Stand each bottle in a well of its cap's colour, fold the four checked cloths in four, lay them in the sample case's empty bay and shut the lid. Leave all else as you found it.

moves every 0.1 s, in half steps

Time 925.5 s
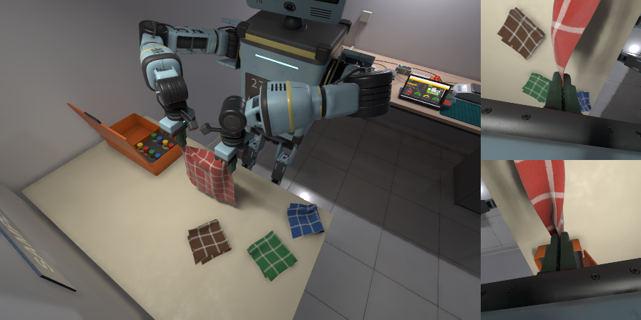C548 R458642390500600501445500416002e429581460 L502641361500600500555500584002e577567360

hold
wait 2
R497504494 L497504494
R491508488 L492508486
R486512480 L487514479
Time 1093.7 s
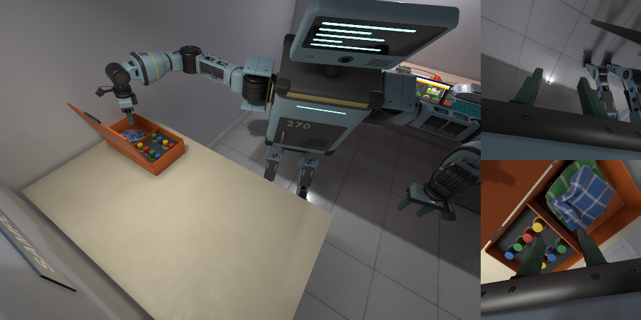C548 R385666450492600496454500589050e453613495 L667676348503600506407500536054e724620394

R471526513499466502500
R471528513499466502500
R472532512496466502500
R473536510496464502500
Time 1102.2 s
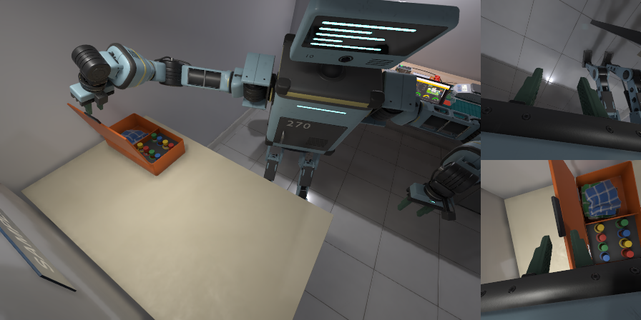C548 R380624411457588520555508583030e440611458 L667676348503600506407500536054e724620394

hold
hold
R500500496 B500500499
R501500491 B500500498
R503500488500498500500 B500500496
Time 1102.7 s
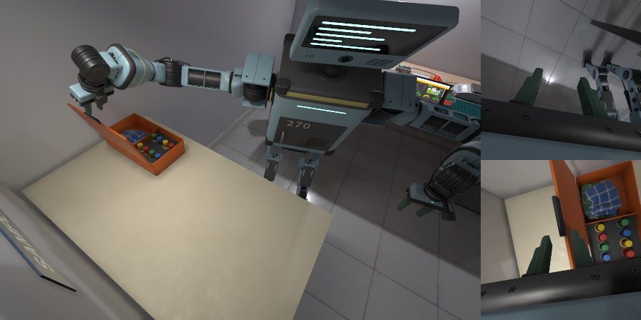C548 R380624410457588520555508583030e440611458 L666676348503600506407500537054e724620393

R504500486 B500500495
R503500483500498500500 B500500494
R503500479500496500500 B500500493
R505500475e497502482 B500500491
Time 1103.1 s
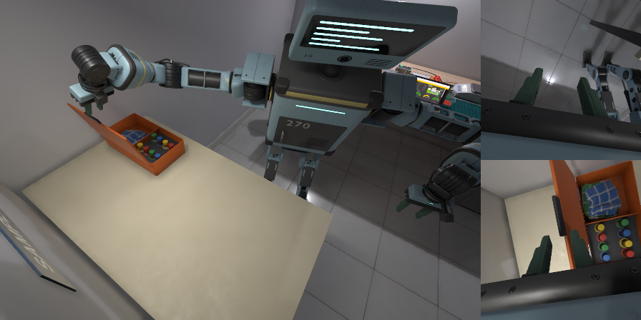C548 R380624411457588520554508584030e439613457 L664676346503600506408500538054e723620391

R506500471500496500500e497504477 B500500490
R505500468500496500500e498504476 B500500489
R506502466500496500500e496500475 B500500489
R508498463500494500500e498490480 B500500488
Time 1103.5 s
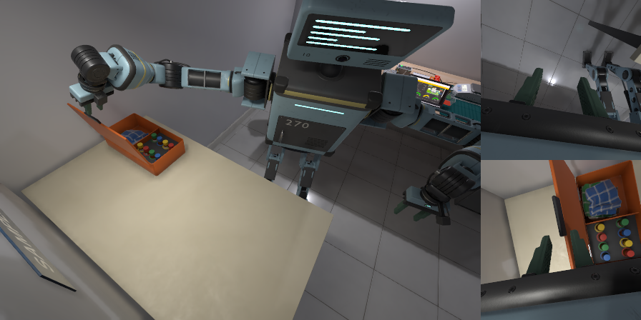C548 R380624410457588520555508583030e439613457 L661676344503600506409500542054e721620387

R509500461500494500500 B500500487
R508500458500494500500 B500500486
R508502456500494500500 B500500485
R509500454500494500500 B500500484
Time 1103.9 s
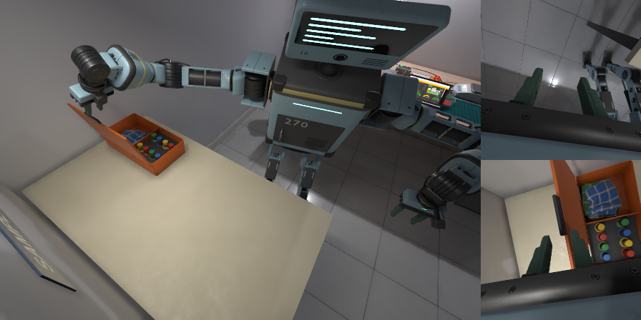C548 R380624410457588520555508583030e439612457 L656676340504600506411500545054e718620381

R509500454500494500500 B500500484
R510500452500492500500e500498468 B500500484
R511500451500492500500e500494468 B500500483
R512500449500494500500 B500500482
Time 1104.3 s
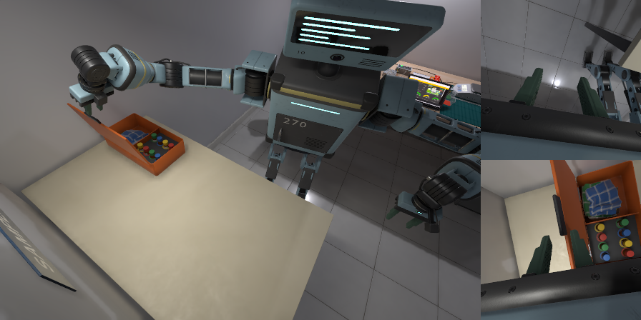C548 R380624410457588520554507584030e440612457 L650676337504600506413500550054e714620375

R512500449500494500500 B500500482
R510500448500492500500 B500500483
R509500450500492500500 B500500483
R511500451499492502500 B500500483
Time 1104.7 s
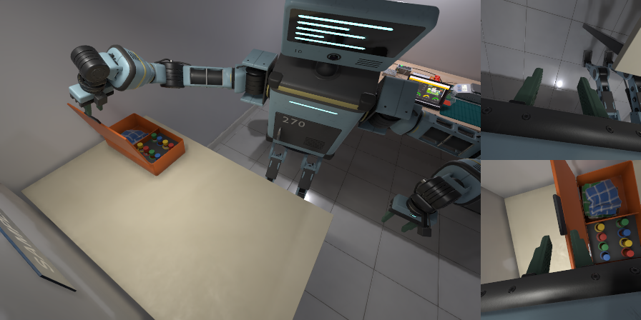C548 R380624410457588520554507584030e441612456 L644676334504600506416500555054e710620368

R511500451499494502500 B500500483
R511500451500494500500 B500500483
R511500451500494500500 B500500483
R510500452500494500500 B500500484
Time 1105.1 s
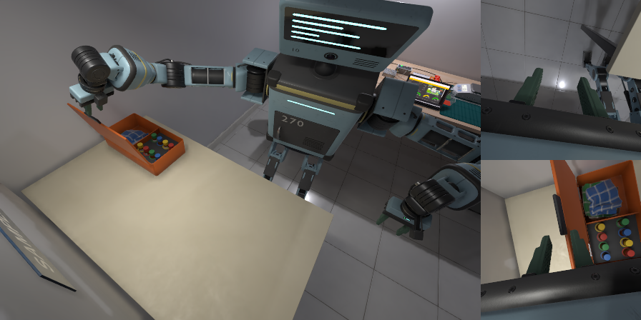C548 R380624410457588520555508583030e442612456 L638676331504600505419500559054e706620362

R508500456500492500500 B500500484
R508500458500492500500 B500500485
R508500458500494500500 B500500486
R508500458500496500500 B500500487
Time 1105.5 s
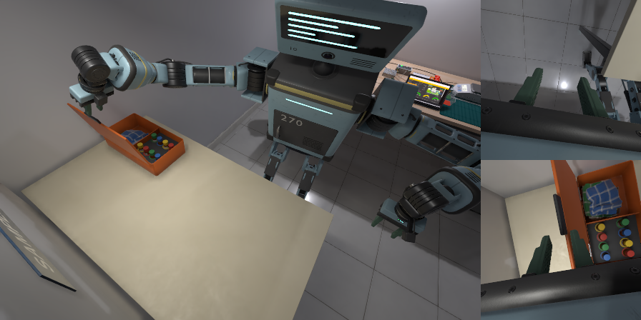C548 R380624410457588520554507584030e443611455 L633676329505600505422500562054e702620356

R508500463500496500500 B500500487
R506500466500494500500 B500500488
R506500471e505492484 B500500489
R506500474500496500500 B500500490
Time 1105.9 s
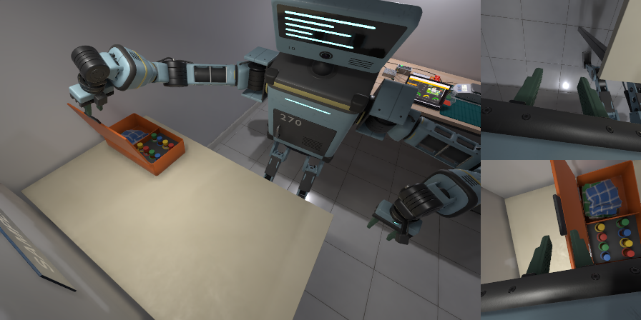C548 R380624410457588520555507583030e444610455 L629676327505600505424500565054e698620352

R505500475500496500500 B500500491
R504500477 B500500493
R504500481500498500500 B500500494
R502500485 B500500495
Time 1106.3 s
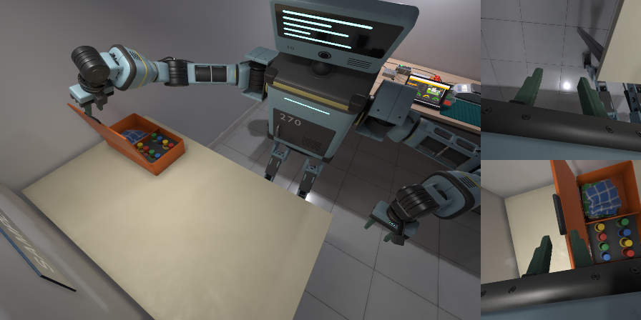C548 R380624410457588521554507584030e445609455 L626676326505600505425500567054e696620349

R502498489500498500500 B500500496
R501500494 B500500497
R500500496
hold
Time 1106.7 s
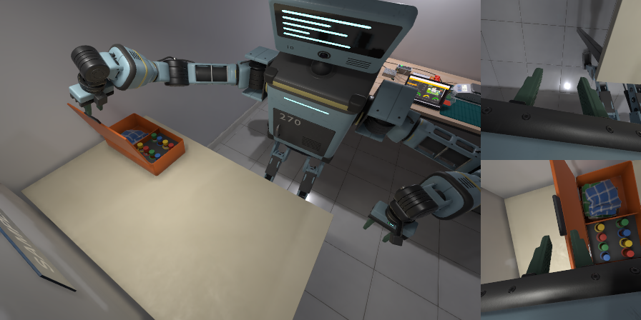C548 R380624410457588521554507584030e445609455 L625676326505600505426500567054e695620348

hold
hold
R495508504
R491518507
R487528511
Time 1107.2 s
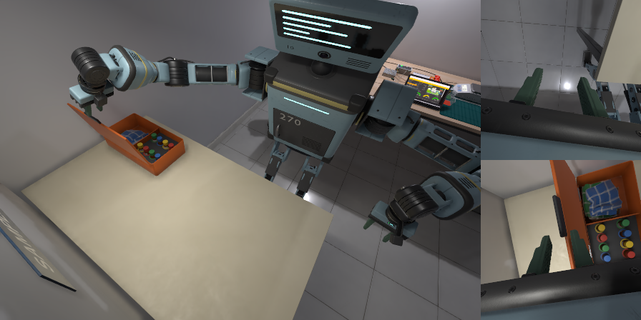C548 R379626411457588521554507584030e445610455 L625676326505600505426500567054e695620348

R483534513500500500497
R479540516
R480540514498500499494
R483536509
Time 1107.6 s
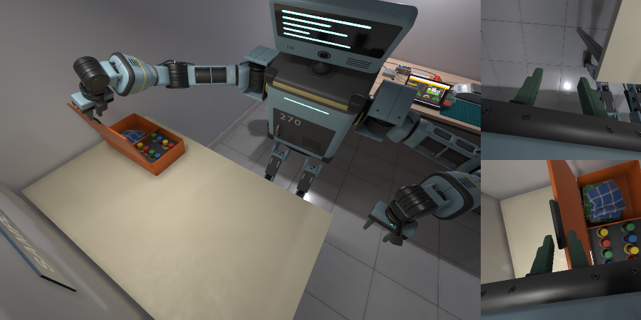C548 R375634413457588520555507583023e444614457 L625676326505600505426500567054e695620348

R486528508
R490520506
R494514503
R497508501
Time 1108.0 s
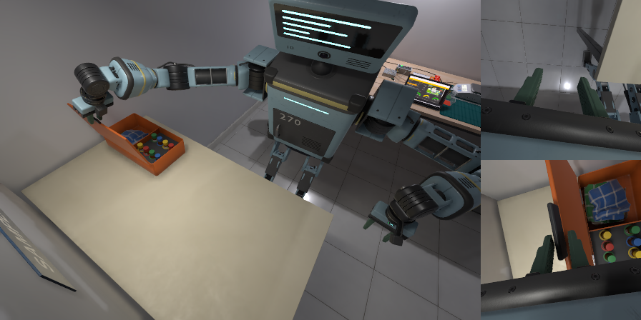C548 R372639415457588520555508583023e444616458 L625676326505600505426500567054e695620348

hold
hold
R503498506499500502500
R508496514496500502500
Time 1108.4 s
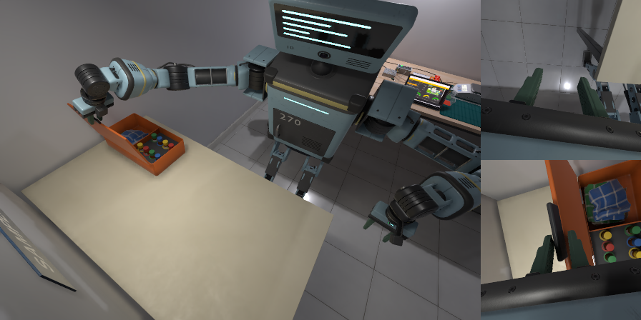C548 R372639415457588520555508583023e444616459 L625676326505600505426500567054e695620348

R515494523492500502500
R519494530489500503500
R522494534488500505500
R522496534488500505500
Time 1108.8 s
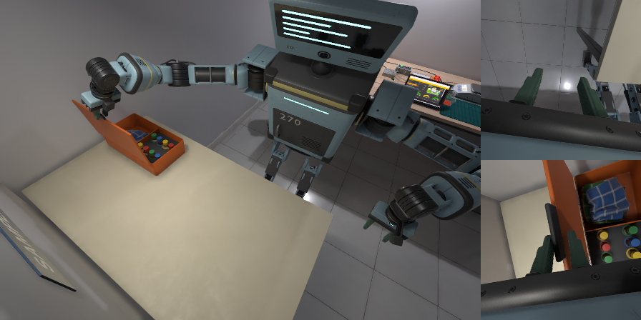C548 R376637421454588513554516583023e443618472 L625676326505600505426500567054e695620348

R522498534488498505500
R523500537487498502500
R523502537487500502500
R523504537488500505500
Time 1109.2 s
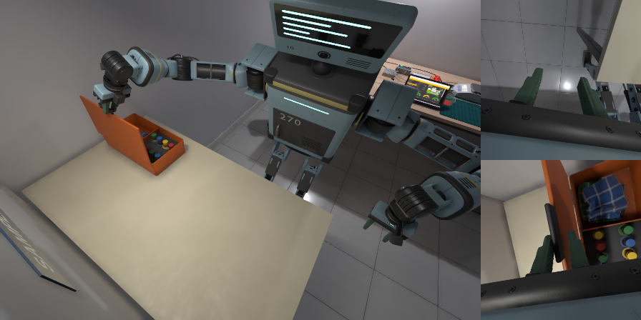C548 R381637429451587505553525581023e445619487 L625676326505600505426500567054e695620348

R524506535488498505500
R524506535489498503500
R523508537489500503500
R521510535486500504500
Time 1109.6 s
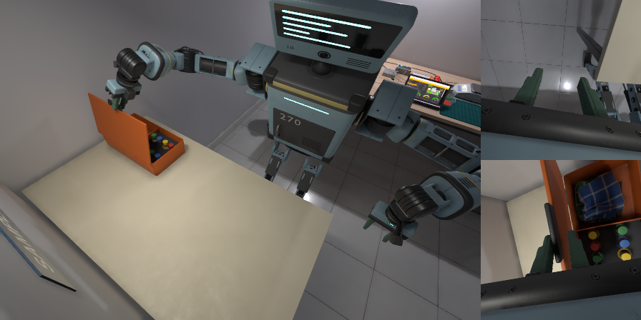C548 R386638436448585497551534579023e449616503 L625676326505600505426500567054e695620348

R522512534486498504500
R522514534489498503500
R522516534489498503500
R520518533488498505500e539470556
